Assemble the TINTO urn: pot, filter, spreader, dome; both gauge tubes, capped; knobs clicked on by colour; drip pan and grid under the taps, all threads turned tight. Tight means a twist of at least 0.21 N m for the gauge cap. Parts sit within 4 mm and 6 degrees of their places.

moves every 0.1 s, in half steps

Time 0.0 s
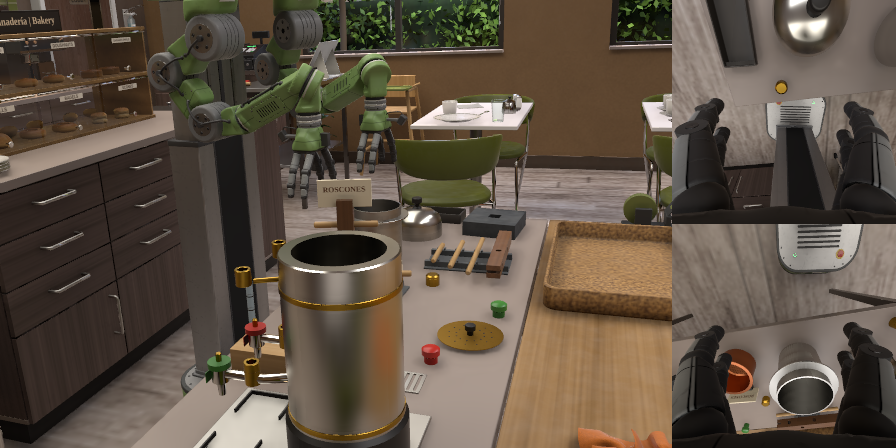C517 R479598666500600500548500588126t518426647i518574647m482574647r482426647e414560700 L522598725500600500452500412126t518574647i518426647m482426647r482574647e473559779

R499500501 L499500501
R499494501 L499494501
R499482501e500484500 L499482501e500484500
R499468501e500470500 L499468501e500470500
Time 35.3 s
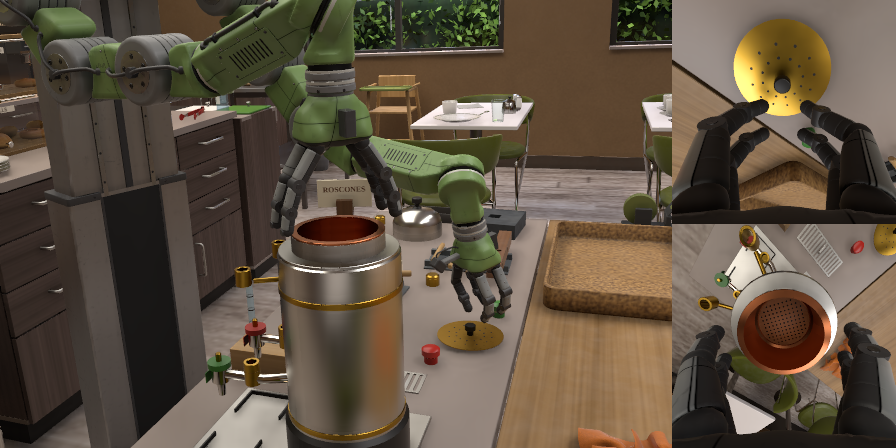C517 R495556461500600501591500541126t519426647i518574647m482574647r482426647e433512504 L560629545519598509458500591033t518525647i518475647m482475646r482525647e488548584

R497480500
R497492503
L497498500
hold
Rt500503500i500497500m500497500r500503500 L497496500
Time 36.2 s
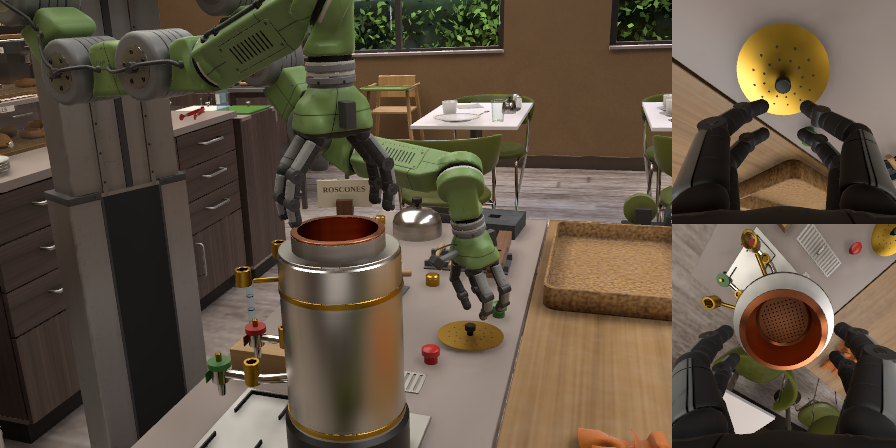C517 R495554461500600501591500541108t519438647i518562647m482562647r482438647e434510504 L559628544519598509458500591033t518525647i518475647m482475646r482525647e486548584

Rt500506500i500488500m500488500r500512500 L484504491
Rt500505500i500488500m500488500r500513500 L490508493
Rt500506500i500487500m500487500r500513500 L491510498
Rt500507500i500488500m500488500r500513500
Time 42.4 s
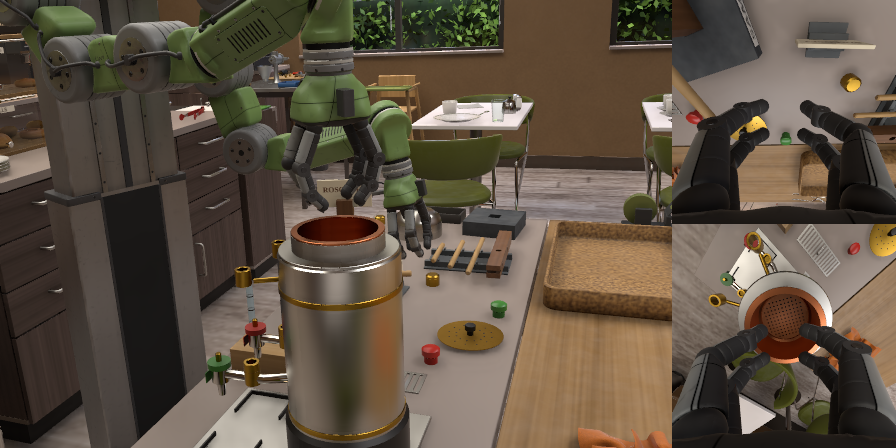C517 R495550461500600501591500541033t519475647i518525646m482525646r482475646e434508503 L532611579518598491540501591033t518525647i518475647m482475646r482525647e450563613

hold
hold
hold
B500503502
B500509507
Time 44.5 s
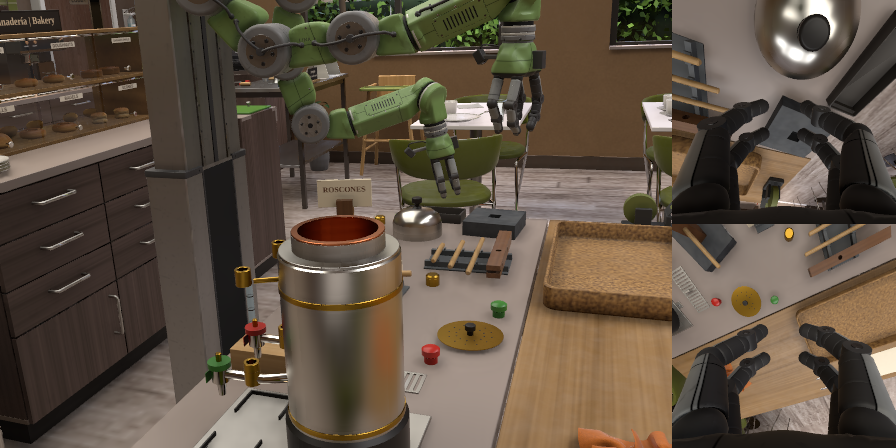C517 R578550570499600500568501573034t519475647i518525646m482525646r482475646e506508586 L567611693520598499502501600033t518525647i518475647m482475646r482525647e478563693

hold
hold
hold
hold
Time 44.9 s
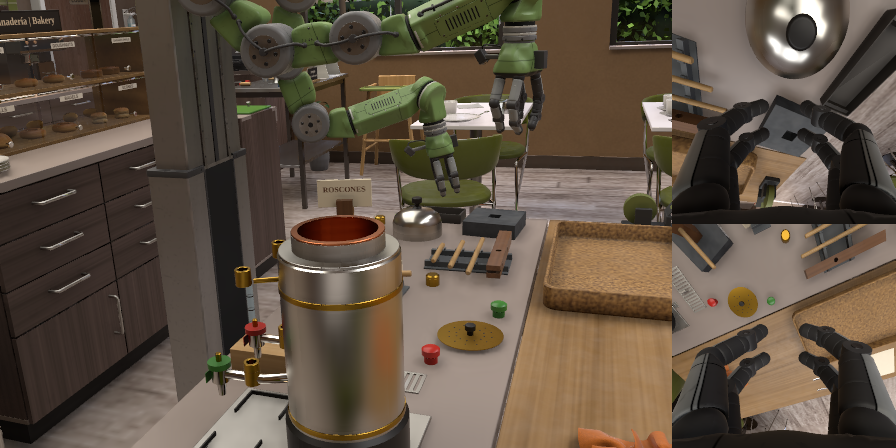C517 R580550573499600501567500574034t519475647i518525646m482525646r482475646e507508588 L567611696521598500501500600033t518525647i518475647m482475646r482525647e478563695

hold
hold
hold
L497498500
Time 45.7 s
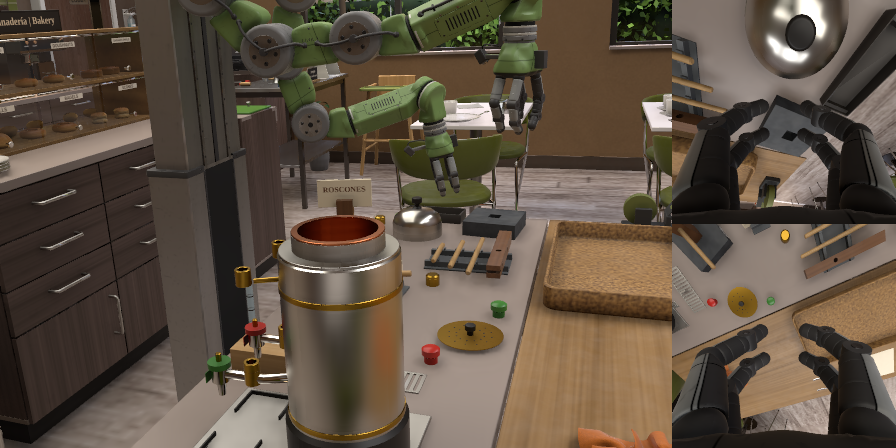C517 R580550573499600501567500574034t519475647i518525646m482525646r482475646e507508588 L567610696521598499502500600034t518525647i518475647m482475646r482525647e478563695

L461482504500520500500i500497500r500503500
L448484506500530500500
L441496505500534500500
L444508505500532500500
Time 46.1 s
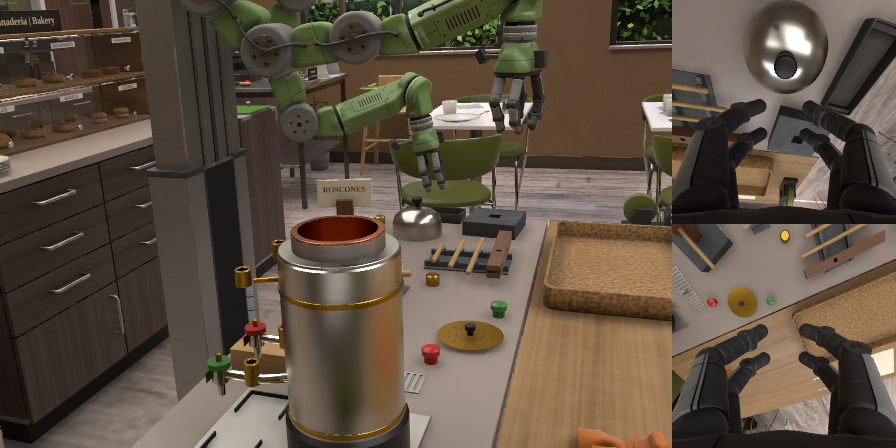C517 R580550574499600501567500574034t519475647i518525646m482525646r482475646e507508588 L559608697520598496519500598039t518528647i518472647m482472646r482527647e469562694

L456516503500524500500
L472514501500516500500
L484508499501510501500
L494502500
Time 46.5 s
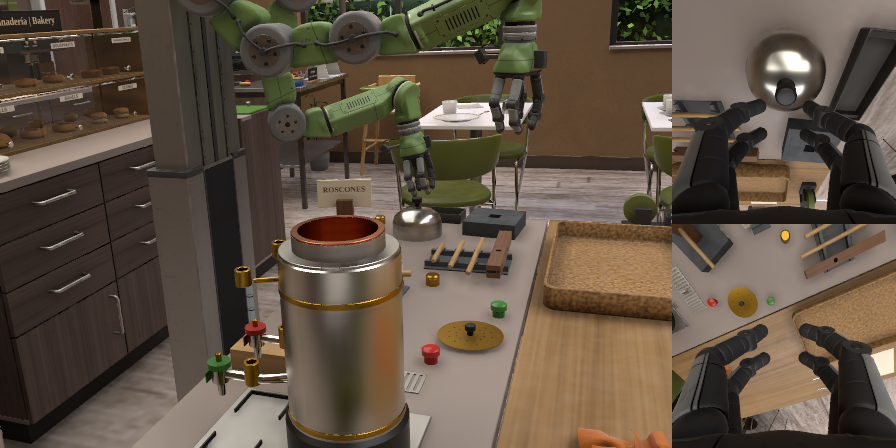C517 R580550573499600501567500574034t519475647i518525646m482525646r482475646e507508588 L551611698519598493535500594039t518528647i518472647m482472646r482528647e463562693

L497500500500500500500
hold
hold
hold
hold
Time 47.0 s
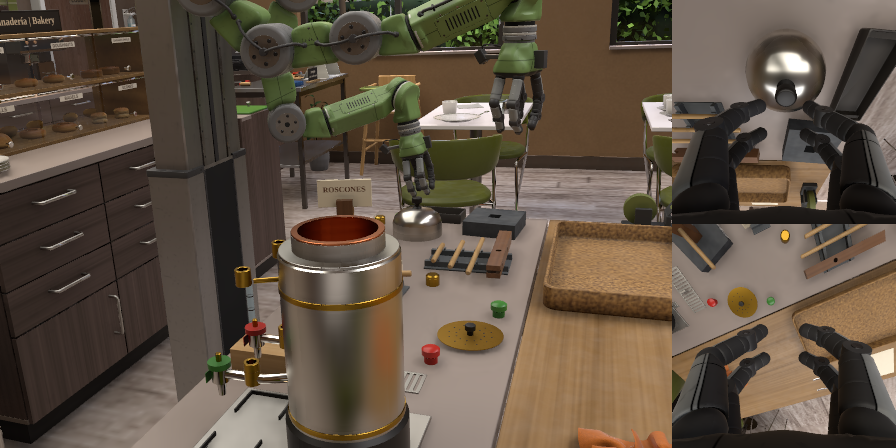C517 R580550574499600501567500574034t519475647i518525646m482525646r482475646e507508588 L550611698519598493535500594039t518528647i518472647m482472646r482528647e462561693

L500500500
hold
L499500501
hold
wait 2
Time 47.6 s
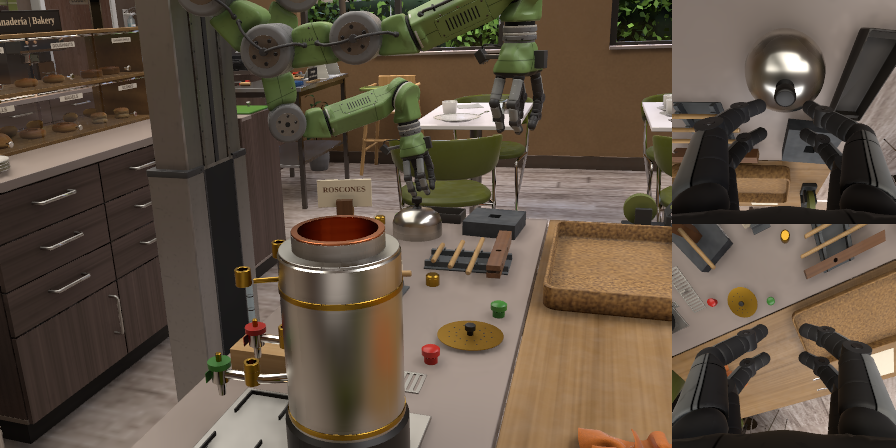C517 R580550574499600501567500574034t519475647i518525646m482525646r482475646e507508588 L551611698519598493535500594039t518528647i518472647m482472646r482528647e463562693

L499510501
L499524501
L497530503
L497528500
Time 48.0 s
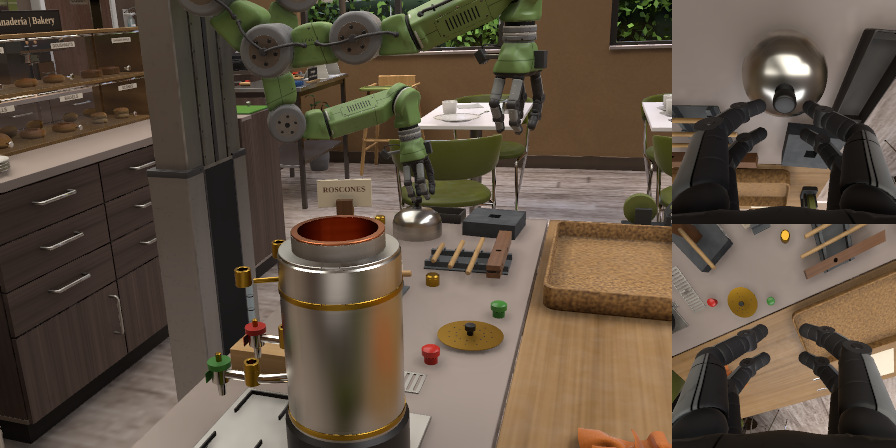C517 R580550573499600501567500574034t519475647i518525646m482525646r482475646e507508588 L551615698519598493535500594039t518528647i518472647m482472646r482528647e462562693

L497516500
hold
hold
hold
Lt500497500i500503500m500502500r500497500
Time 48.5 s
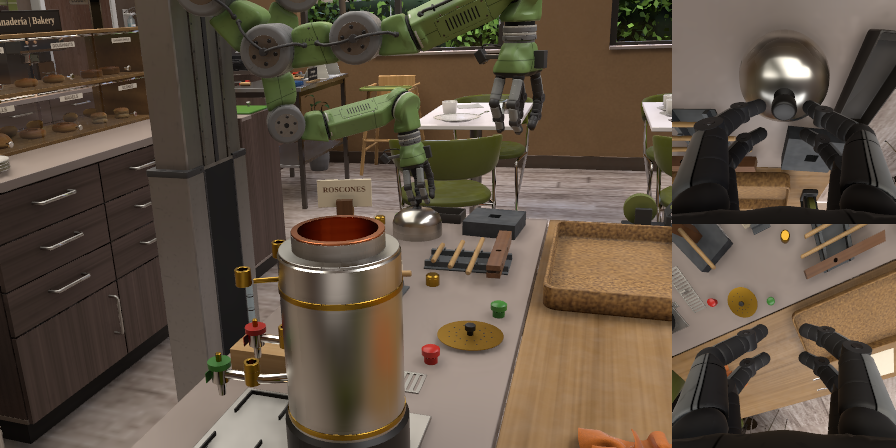C517 R580550574499600501567500574034t519475647i518525646m482525646r482475646e507508588 L551617698519598493535500594039t518528647i518472647m482472646r482528647e462562693

Lt500495500i500505500m500505500r500495500
Lt500495500i500505500r500495500
Lt500495500i500505500m500504500r500495500
Lt500495500i500505500m500504500r500495500
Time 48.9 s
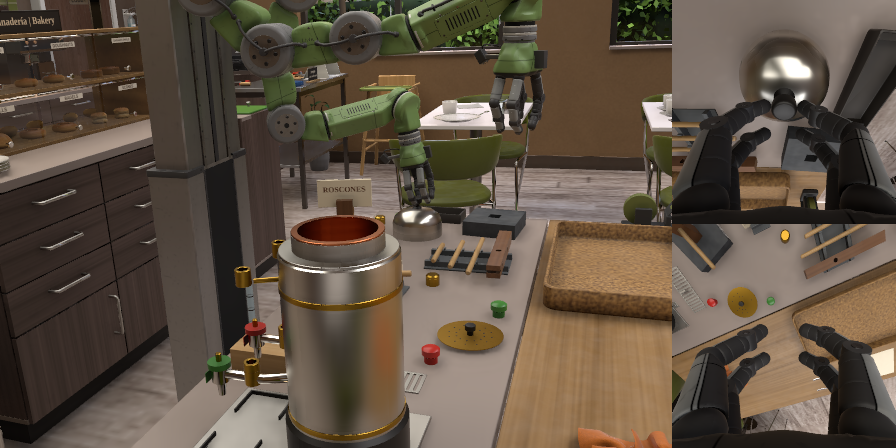C517 R580550574499600501567500574034t519475647i518525646m482525646r482475646e507508588 L551617698519598493535500594027t518521647i518478647m482477646r482522647e462562693

Lt500495500i500505500m500504500r500495500
Lt499500500i500502500m500504500r500495500
Lt500501500i500500499m500504501r500495500
Lm500504500r500495500
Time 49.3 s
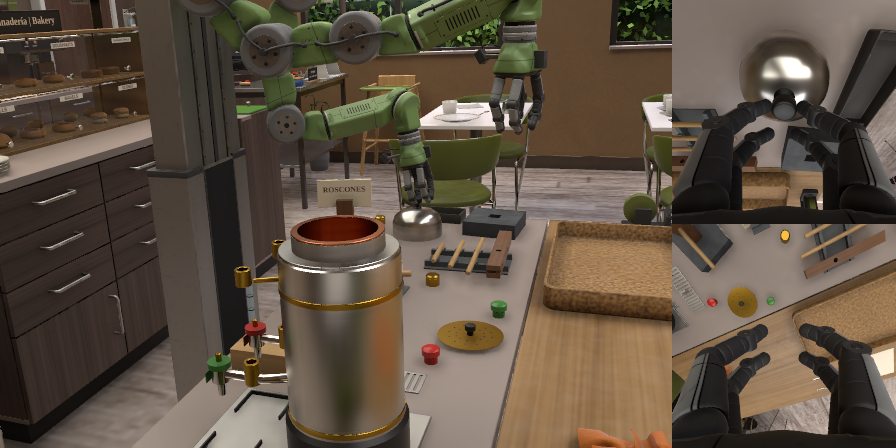C517 R580550574499600501567500574034t519475647i518525646m482525646r482475646e507508588 L551617698519598493535500594026t518521647i518479647m482481647r482516647e462562693

Lm500505500r500495500
Lm500506500r500495500
Lm500505500r500495500
Lm500505500r500495500
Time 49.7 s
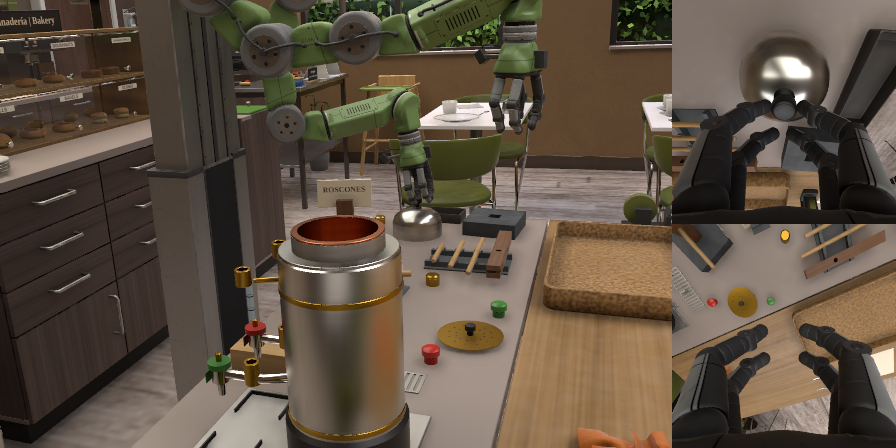C517 R580550574499600501567500574034t519475647i518525646m482525646r482475646e507508588 L551617698519598493535500594026t518521647i518479646m482488647r482510647e462562693

Lm500506500r500495500
Lm500505500r500495500
Lm500506500
Lt500490497i500511497m500511495r500489495
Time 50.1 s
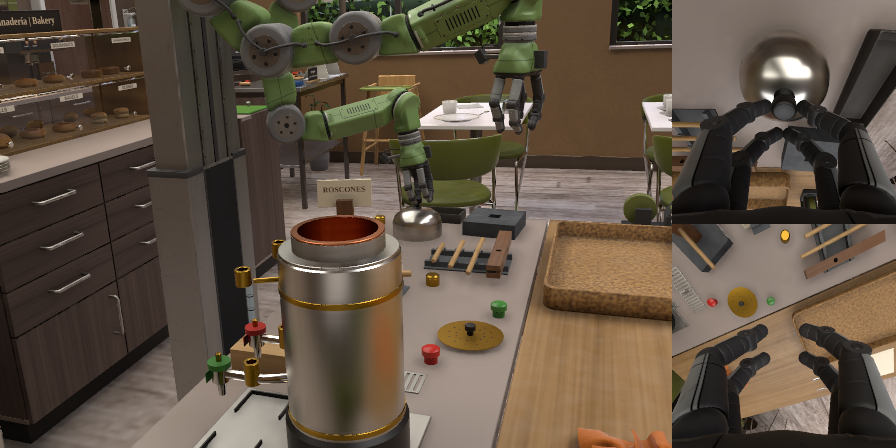C517 R580550573499600501567500574034t519475647i518525646m482525646r482475646e507508588 L551617698519598493535500594026t518521647i518479646m482493647r482506647e462562693

Lt500482493i500524491m500523487r500477487
R496500499 Lt500476489i500532484m500530479r500469479
R491510495499504499500 L499486499
R487524488499512499500 L500470497i500531485m500529481
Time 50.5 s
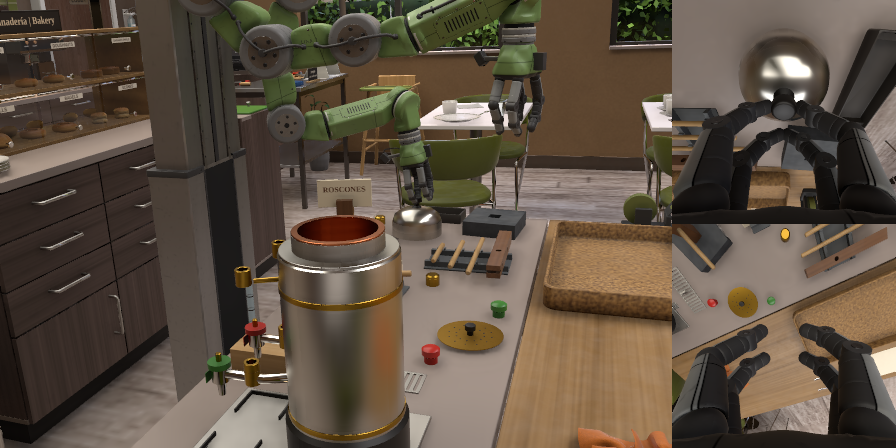C517 R579552573500600500569500572034t519475647i518525646m482525646r482475646e507509588 L551616698519598493535500594021t518518646i518481646m482495646r482505646e462562693

R479548478496522499500 L505448491499502499500
R472568469494530500500 L513434480500504500500
R466582463493534499500 L529432456500508500500
R466586460493538496500 L547438432500510500500
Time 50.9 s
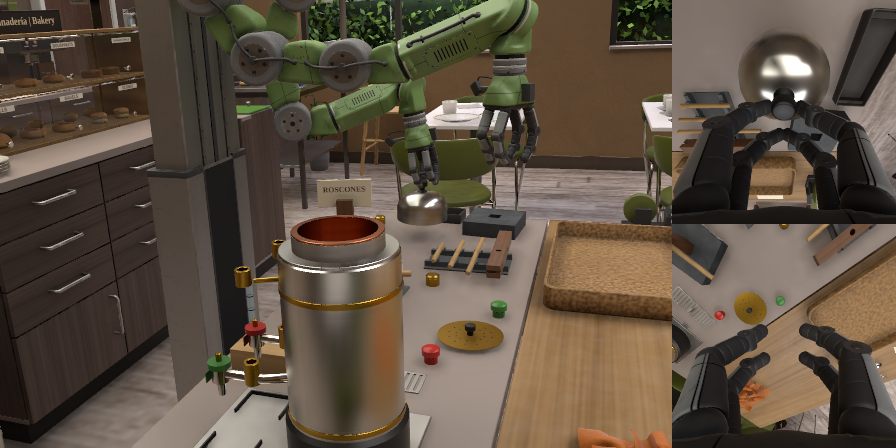C517 R574566566500600496583502556034t519475647i518525646m482525646r482475646e502520587 L555603692519598492538500592021t518518646i518481646m482495646r482505646e467561694

R466588458493538496500 L555444420500512500500
R467588459493538499500 L557446417500514500500
R466588460493538499500 L559448418500514500500
R464588462491538498500 L559446418500514500500
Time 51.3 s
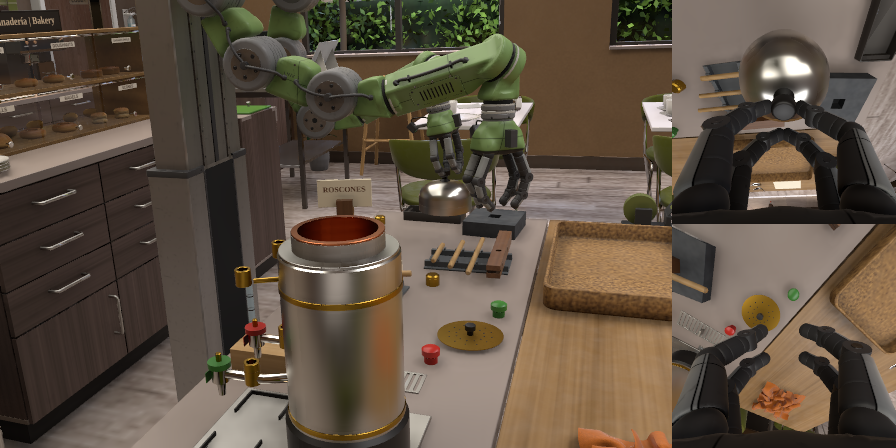C517 R567585557499600491595504530034t519475647i518525646m482525646r482475646e495533585 L568593674518598491547499588021t518518646i518481646m482495646r482505646e483560693

R463586461491538498500 L556446418499512499500
R464586459491538498500 L555446420499512499500
R466586460493538496500 L553448424499512499500
R466588460493538496500 L547454432499512501500
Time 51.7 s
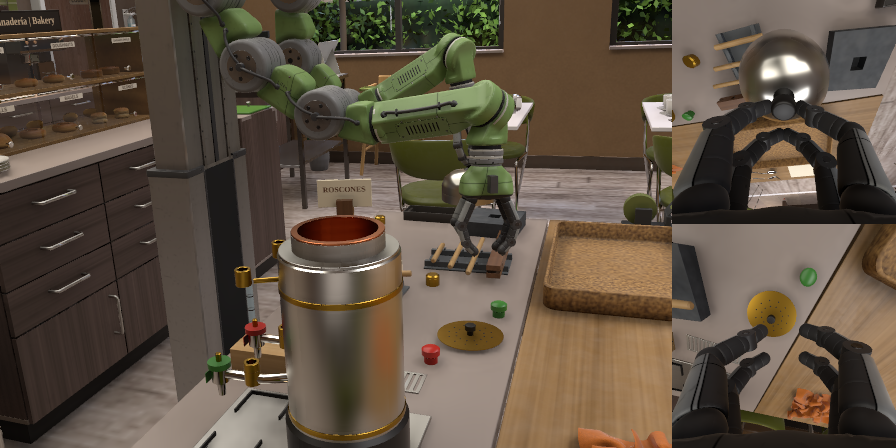C517 R560604549497599486600503502034t519475647i518525646m482525646r482475646e490541584 L580582657518598489554499584021t518518646i518481646m482495646r482505646e500554687

R466588460491538498500 L533466449499508501500
R466586460491538498500 L520476469499506499500
R467580462491536498500 L507488487
R467574467494534497500
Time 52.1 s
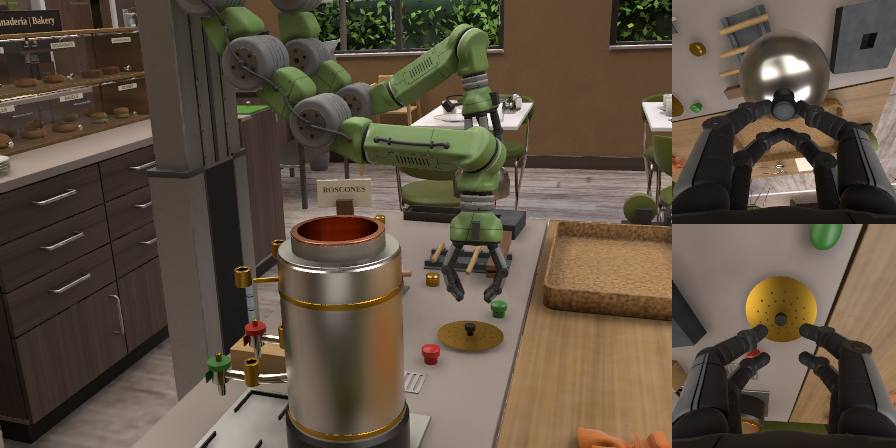C517 R555620541494598482598502478034t519475647i518525646m482525646r482475646e488545582 L584579651517598488558500582021t518518646i518481646m482495646r482505646e507551683

R476554476494526497500
R485534484496516499500
R493516493499508499500
hold
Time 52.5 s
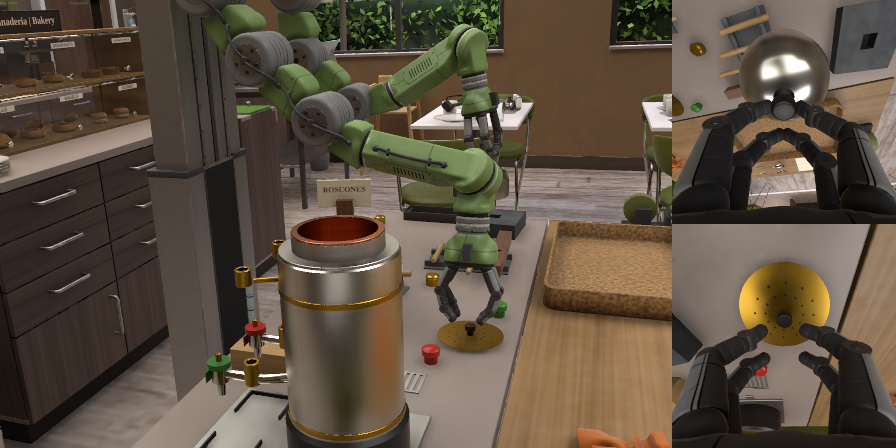C517 R551629537492598481594501465034t519475647i518525646m482525646r482475646e489544580 L584579651517598488558500582021t518518646i518481646m482495646r482505646e507551683

hold
L499496501
hold
hold
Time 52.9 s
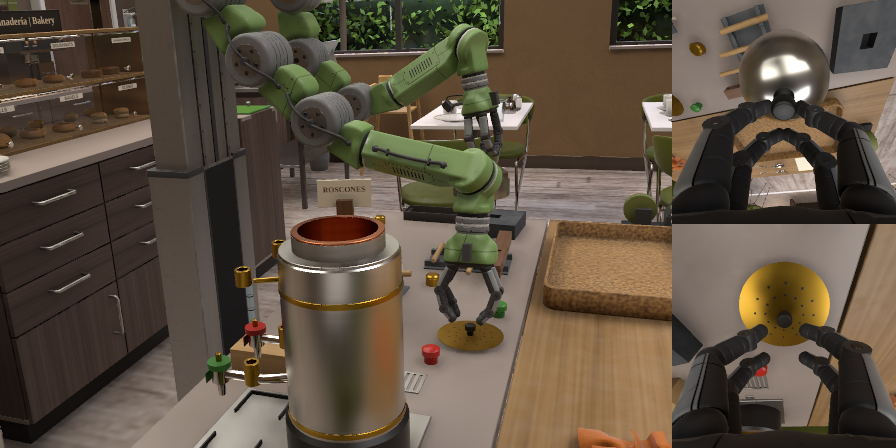C517 R551629537493598481594500465034t519475647i518525646m482525646r482475646e489544580 L584579651517598488558500582021t518518646i518481646m482495646r482505646e507551683

R499496501
R500496503
hold
hold
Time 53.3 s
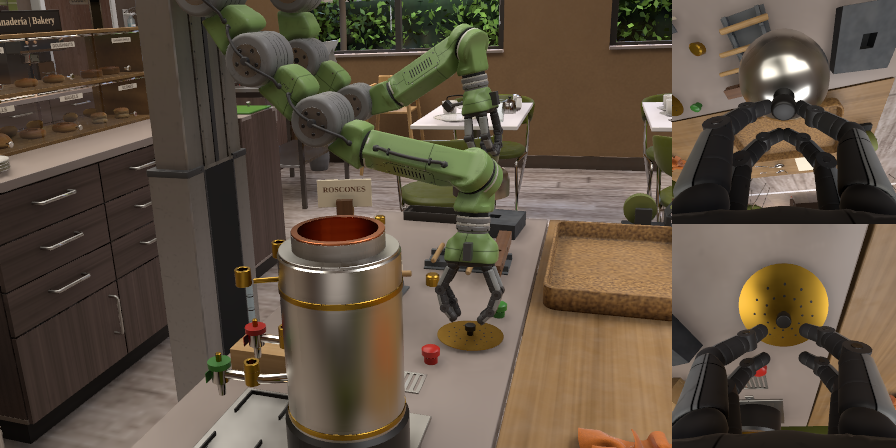C517 R552629537493598481594500465034t519475647i518525646m482525646r482475646e489544580 L584579651517598488558500582021t518518646i518481646m482495646r482505646e507551683

hold
R496510499
R496522499499500499500
R497528500
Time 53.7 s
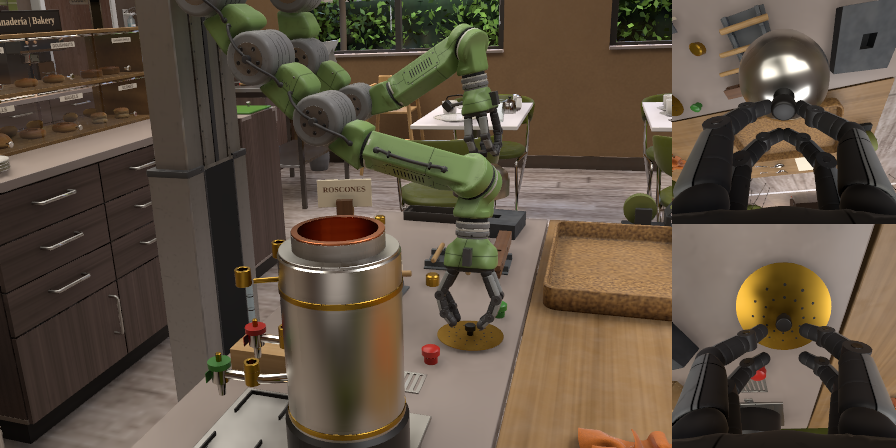C517 R551631537493598481594500465034t519475647i518525646m482525646r482475646e490543579 L584579651517598488558500582021t518518646i518481646m482495646r482505646e507551683

R497526503 Lt500478490i500532484
R497514500
R496504502
hold
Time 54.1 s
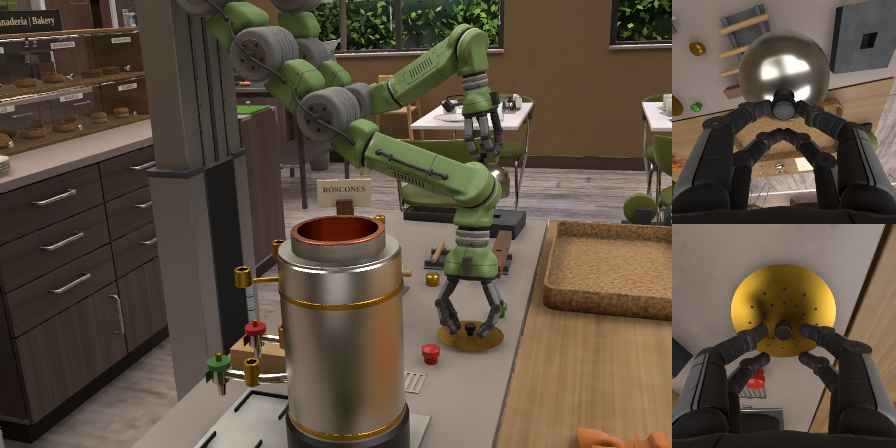C517 R551635537493598480594500465034t519475647i518525646m482525646r482475646e491542578 L584579651517598488558500582021t518518646i518481646m482495646r482505646e507551683

hold
Rt500505500i500496500m500496500r500504500
hold
Rt500505500i500496500m500496500r500504500
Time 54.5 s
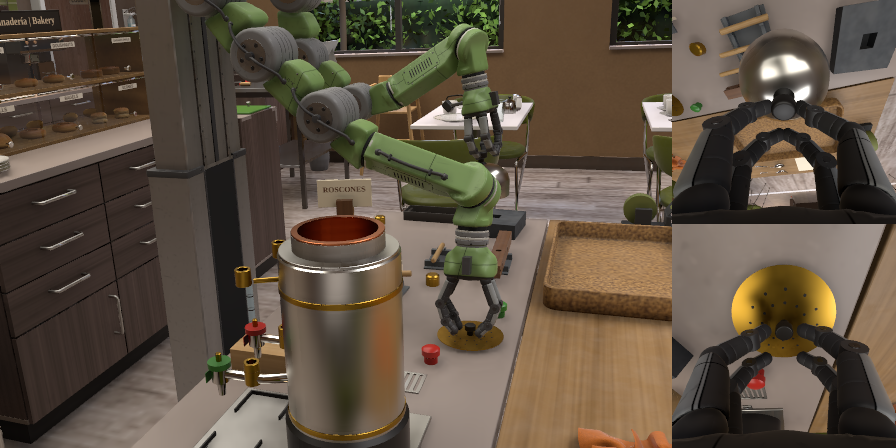C517 R551635537493598480594500465027t519479647i518522646m482523646r482477646e491542579 L584579651517598488558500582021t518518646i518481646m482495646r482505646e507551683

Rt500505500i500496500m500496500r500504500
Rt500505500i500496500m500496500r500504500
Rt500505500i500496500m500496500r500504500
Rt500505500i500496500m500496500r500504500
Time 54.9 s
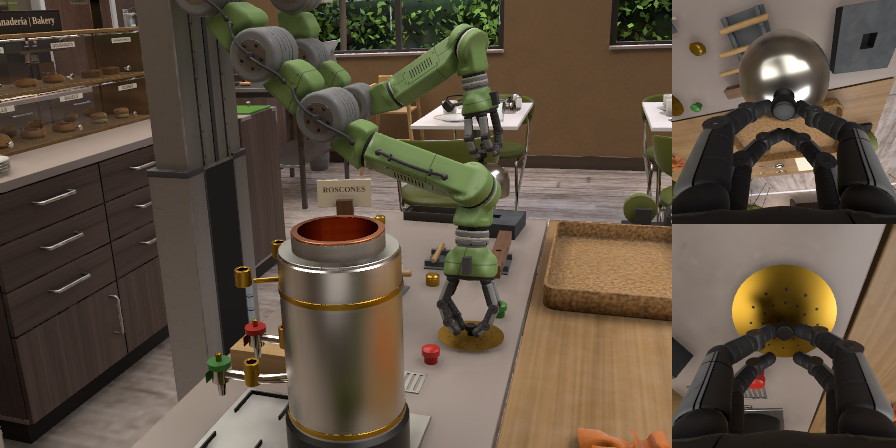C517 R551635537493598480594500465018t519484647i518518646m482518646r482482646e491542578 L584579651517598488558500582021t518518646i518481646m482495646r482505646e507551683

Rt500499500i500501500m500496500r500504500
Rm500496500r500504500
Rm500496500r500505500
Rm500496500
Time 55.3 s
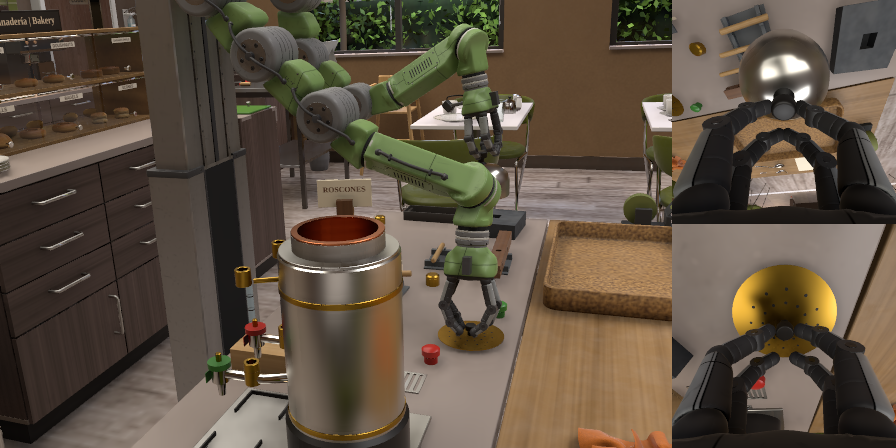C517 R551635537493598480594500465019t519484647i518519646m482513646r482488646e491542578 L584579651517598488558500582021t518518646i518481646m482495646r482505646e507551683

Rm500496500r500505500
Rm500496500r500505500
Rm500496500r500505500
Rm500496500r500505500
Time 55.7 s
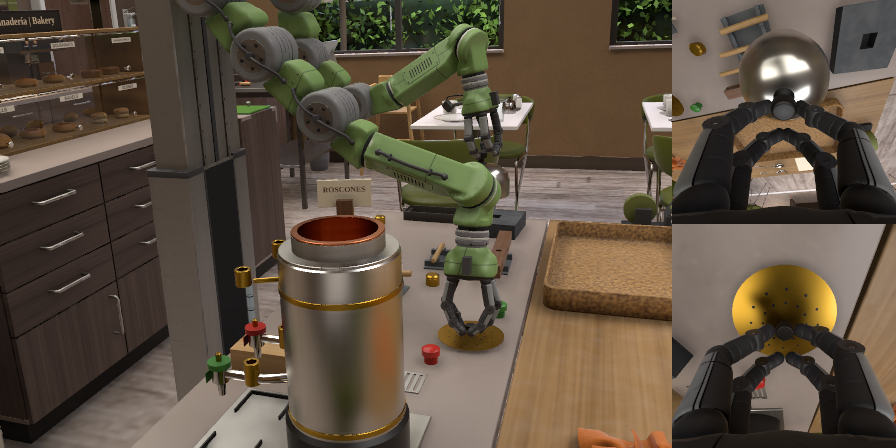C517 R551635537493598480594500465019t519484647i518519646m482509646r482492647e491542578 L584579651517598488558500582021t518518646i518481646m482495646r482505646e507551683

Rm500496500
Rt500504499i500495499m500496498r500505498
Rt500511496i500486495m500487493r500514493
Rt500505500i500500501m500497500r500502500
Rt500504498i500493498m500492497r500508496
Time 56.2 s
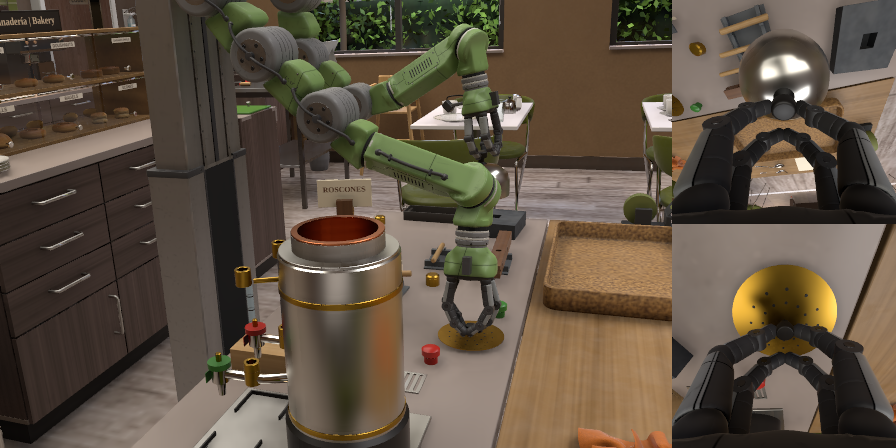C517 R551635537493598480594500465015t519486646i518517646m482507646r482495647e491542578 L584579651517598488558500582021t518518646i518481646m482495646r482505646e507551683

Rt500510495i500483493m500483492r500517491
Rt500515492i500475488m500476486r500525485
R497490500
R499478501t500515493i500477490
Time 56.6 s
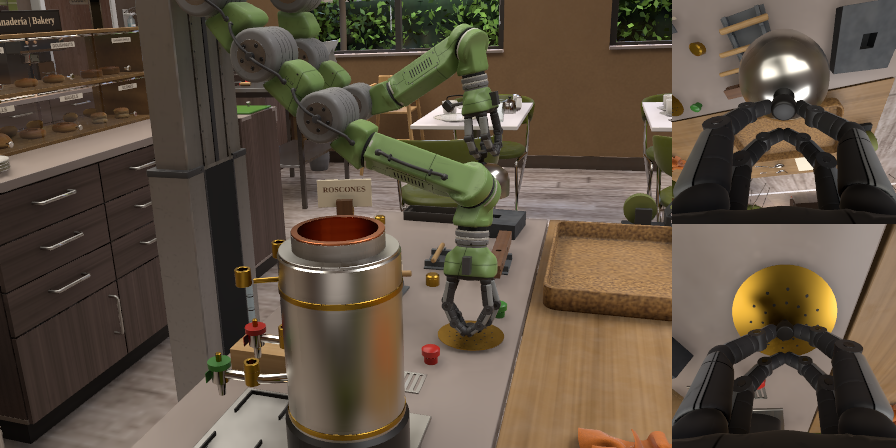C517 R551635537493598480594500465013t519487646i518516646m482506646r482496646e491542579 L584579651517598488558500582021t518518646i518481646m482495646r482505646e507551683

R499460499
R497442494
R494424483
R493412469
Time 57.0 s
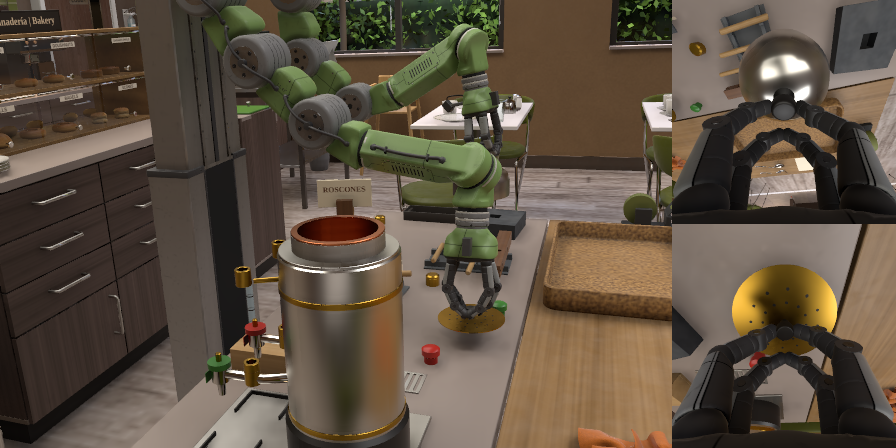C517 R551624535493598480594499465013t519487646i518516646m482506646r482496646e487545580 L584579651517598488558500582021t518518646i518481646m482495646r482505646e507551683

R492406455
R492406447
R492404444
R492402444
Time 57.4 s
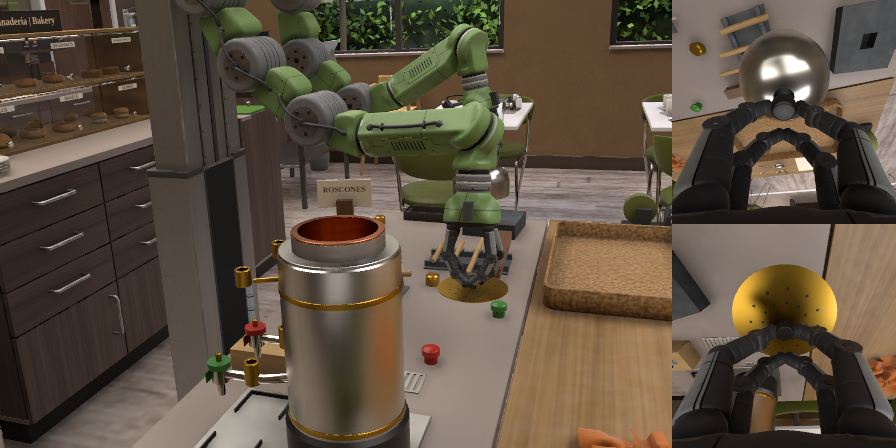C517 R550605525494598480594499465013t519487646i518516646m482506646r482496646e486542575 L584579651517598488558500582021t518518646i518481646m482495646r482505646e507551683

R492402444
R492404444
R492404447
R492404447
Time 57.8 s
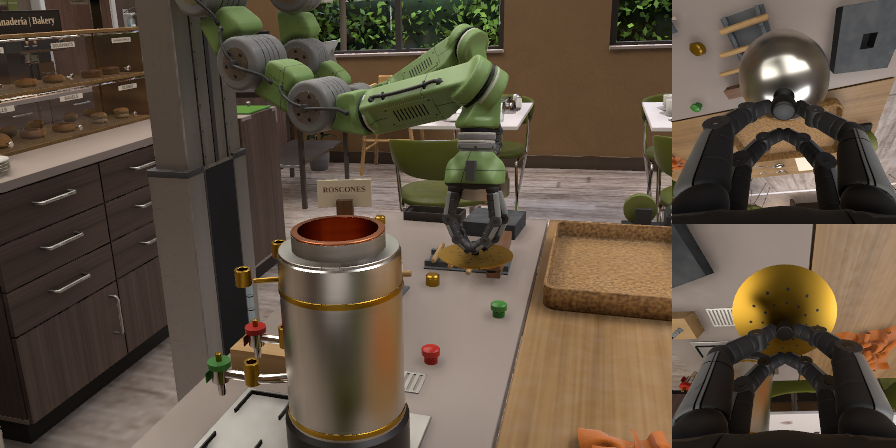C517 R548585513493598480594499465013t519487646i518516646m482506646r482496646e489534568 L584579651517598488558500582021t518518646i518481646m482495646r482505646e507551683

R492402444
R491404445
R492404447
R491404448
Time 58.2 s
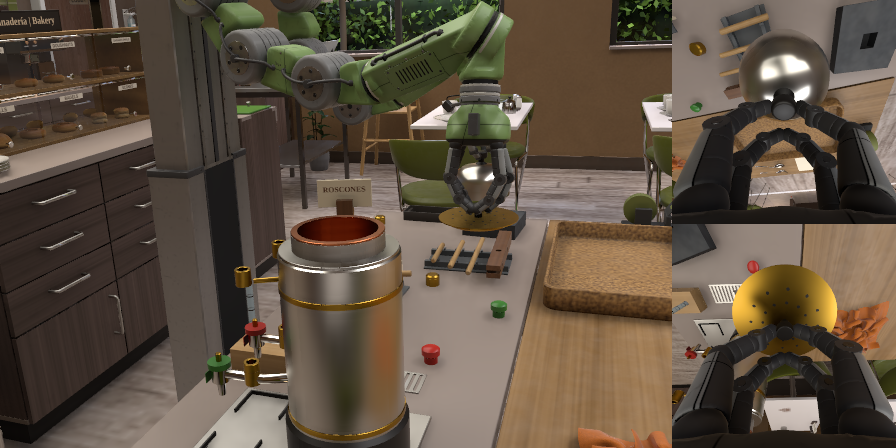C517 R547566501493598480594499465013t519487646i518516646m482506646r482496646e492522560 L584579651517598488558500582021t518518646i518481646m482495646r482505646e507551683

R491402448
R491404448
R488406445
R478410441e503412459 Le504500498
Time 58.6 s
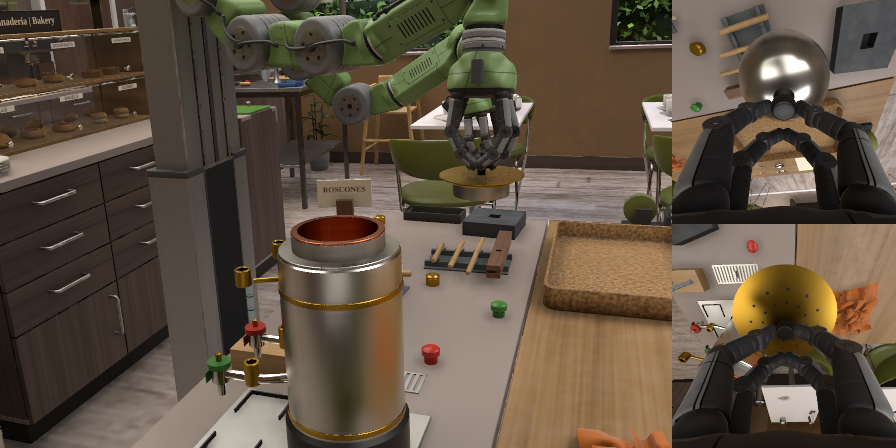C517 R546546489493598481594500465013t519487646i518516646m482506646r482496646e494507552 L584579651517598488558500582021t519518646i518481646m482495646r482505646e507551683

R458428439
R435454438
R417484443
R407508450
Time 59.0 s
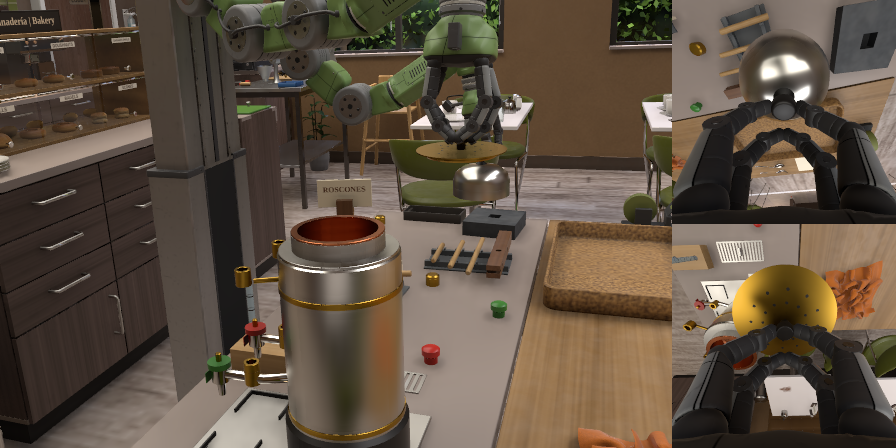C517 R536536478493598481594500465013t519487646i518516646m482506646r482496646e489498544 L584579651517598488558500582021t519518646i518481646m482495646r482505646e507551683

R403526457
R405530459
R405530459
R405532459
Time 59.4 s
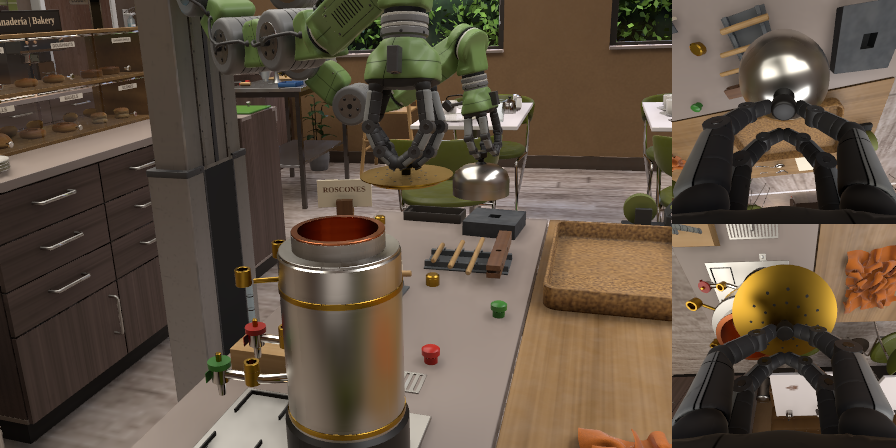C517 R514543466493598480594499465013t519487646i518516646m482506646r482496646e478506540 L584578651517598488558500582021t519518646i518481646m482495646r482505646e507551683

R409530463
R415526465
R431522472
R451514482
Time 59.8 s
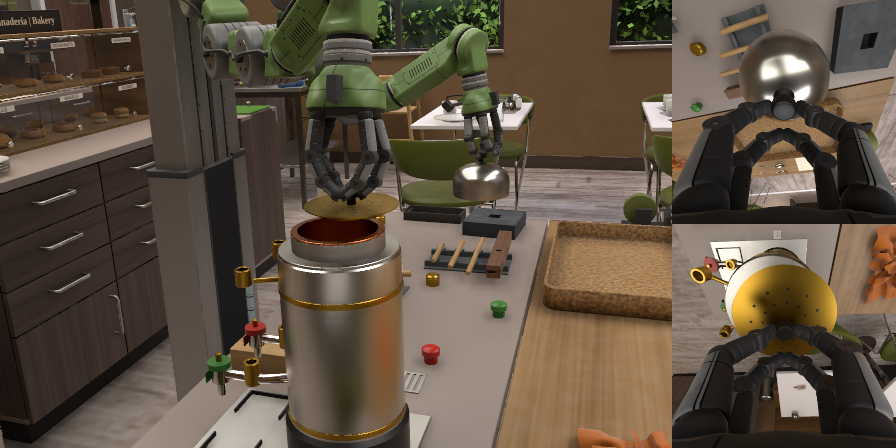C517 R497549458493598480594499465013t519487646i518516646m482506646r482496646e469511537 L584578651517598488558500582021t519518646i518481646m482495646r482505646e507551683

R474506493
R490500499499500501500
R497496503
hold
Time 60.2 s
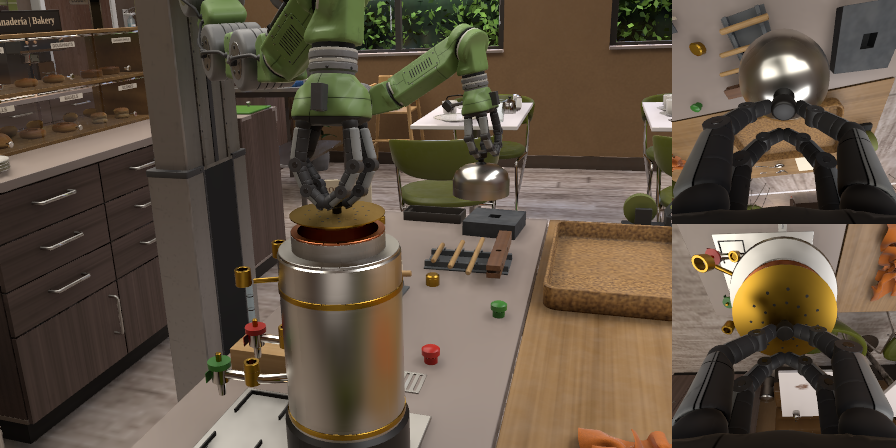C517 R493550457493598480594500465013t519487646i518516646m482506646r482496646e467512537 L584579651517598488558500582021t519518646i518481646m482495646r482505646e507551683

Lt500479491i500533483
hold
hold
R497496506
hold
